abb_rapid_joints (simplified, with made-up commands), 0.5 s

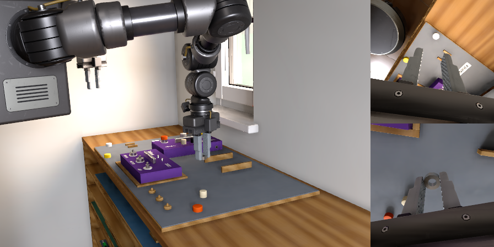R joints 101 31 -122 109 -62 1 -111, 489 -241 95, 0 0 -100, 99 11 0, 24. L joints 129 51 -126 118 -75 19 70, 450 374 263, 0 0 -100, 99 14 0, 30. Torso joints 756. Base. Camera -218 -1070 420, 60 77 -21, 78 -62 -4
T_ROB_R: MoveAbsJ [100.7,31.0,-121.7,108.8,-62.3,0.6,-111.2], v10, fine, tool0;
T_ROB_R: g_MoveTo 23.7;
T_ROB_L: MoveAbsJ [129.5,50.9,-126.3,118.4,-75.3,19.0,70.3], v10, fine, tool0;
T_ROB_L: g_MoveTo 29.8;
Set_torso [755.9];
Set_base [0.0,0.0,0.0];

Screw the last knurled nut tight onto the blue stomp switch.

T_ROB_R: MoveAbsJ [100.5,16.7,-120.3,121.8,-61.3,-4.7,-123.9], v300, fine, tool0;
T_ROB_R: g_MoveTo 0.2;
T_ROB_L: MoveAbsJ [129.5,50.9,-126.2,118.3,-75.4,19.1,70.3], v10, fine, tool0;
Set_torso [754.9];
Set_base [-0.1,0.0,0.0];
